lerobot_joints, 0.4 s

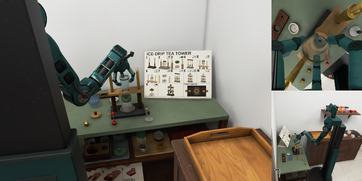R joints 47 15 103 40 -77 126, 469 -281 212, 30 -11 -95, -94 -18 -28, 50, tips 0 -33 152, 29 17 152, -29 17 152. Torso joints 745. Base. Camera -653 -285 743, 88 -4 -47, -9 -99 -7
{"j1.pos": 46.7, "j2.pos": 14.7, "j3.pos": 103.3, "j4.pos": 40.5, "j5.pos": -76.7, "j6.pos": 125.7, "grip.pos": 34, "thumb_x.pos": 0.0, "thumb_y.pos": -32.8, "thumb_z.pos": 151.9, "index_x.pos": 29.3, "index_y.pos": 16.9, "index_z.pos": 151.9, "middle_x.pos": -28.9, "middle_y.pos": 16.7, "middle_z.pos": 152.0, "t1.pos": 745.3, "forward.pos": 0.0, "left.pos": 0.0, "turn_left.pos": 0.0}

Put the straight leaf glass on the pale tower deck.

{"j1.pos": 46.5, "j2.pos": 14.1, "j3.pos": 100.7, "j4.pos": 40.8, "j5.pos": -74.3, "j6.pos": 123.7, "grip.pos": 24, "thumb_x.pos": 0.0, "thumb_y.pos": -21.3, "thumb_z.pos": 148.3, "index_x.pos": 12.3, "index_y.pos": 8.9, "index_z.pos": 146.0, "middle_x.pos": -11.9, "middle_y.pos": 8.7, "middle_z.pos": 146.1, "t1.pos": 745.4, "forward.pos": 0.1, "left.pos": 0.0, "turn_left.pos": 0.0}
